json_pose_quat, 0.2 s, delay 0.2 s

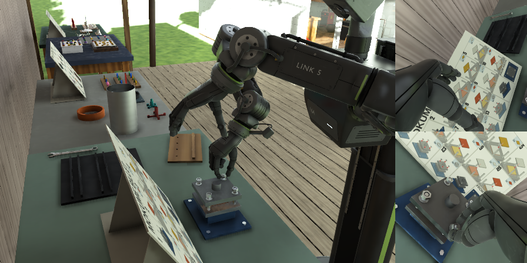R 448 111 102, 0 0 -100, 94 35 0, 7, tips 15 26 105, 13 53 106, 6 38 63, -8 35 56, -18 34 51. L 538 272 312, 0 0 -100, -94 34 0, 81, tips 13 10 103, 18 -89 104, 3 -90 105, -11 -90 102, -24 -88 86. Base. Camera 641 927 619, -13 -90 -42, -99 15 0
{"right": {"position": [0.448, 0.111, 0.102], "rotation": [0.000, 0.572, 0.820, -0.001], "gripper": 0.007, "thumb": [0.015, 0.026, 0.105], "index": [0.013, 0.053, 0.106], "middle": [0.006, 0.038, 0.063], "ring": [-0.008, 0.035, 0.056], "little": [-0.018, 0.034, 0.051]}, "left": {"position": [0.538, 0.272, 0.312], "rotation": [0.001, -0.574, 0.819, 0.000], "gripper": 0.081, "thumb": [0.013, 0.010, 0.103], "index": [0.018, -0.089, 0.104], "middle": [0.003, -0.090, 0.105], "ring": [-0.011, -0.090, 0.102], "little": [-0.024, -0.088, 0.086]}, "base": [0.000, 0.000, 0.000]}

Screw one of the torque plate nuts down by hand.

{"right": {"gripper": 0.003, "thumb": [0.002, 0.029, 0.105], "index": [0.024, 0.049, 0.106], "middle": [0.006, 0.037, 0.063], "little": [-0.018, 0.034, 0.050]}}
